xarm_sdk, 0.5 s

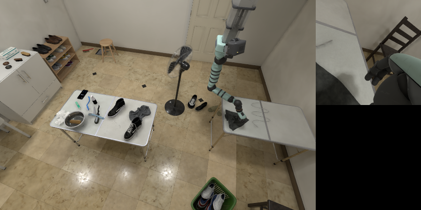R 252 407 117, 2 3 -100, 60 80 4, 67, tips 15 4 125, 24 87 125, 5 87 125, -11 40 66, -27 37 59. Base. Camera 1332 -313 1563, -58 -13 -80, -24 97 1
arm.set_servo_cartesian([252.3, 407.3, 116.8, 177.7, -0.1, 143.1])
arm.set_gripper_position(597)
arm.move_thumb(14.9, 4.5, 124.7)
arm.move_index(24.1, 86.8, 125.3)
arm.move_middle(5.0, 87.0, 125.2)
arm.move_ring(-11.3, 40.2, 66.0)
arm.move_little(-27.0, 37.3, 59.3)
base.move(0.0, 0.0, 0.0)

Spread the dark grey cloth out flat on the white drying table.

arm.set_servo_cartesian([232.1, 443.1, 43.1, 179.8, 0.1, 141.3])
arm.set_gripper_position(450)
arm.move_thumb(15.0, 13.6, 124.7)
arm.move_index(23.9, 79.9, 125.3)
arm.move_middle(5.0, 78.6, 125.2)
arm.move_ring(-11.7, 40.2, 66.2)
arm.move_little(-26.6, 37.7, 58.5)
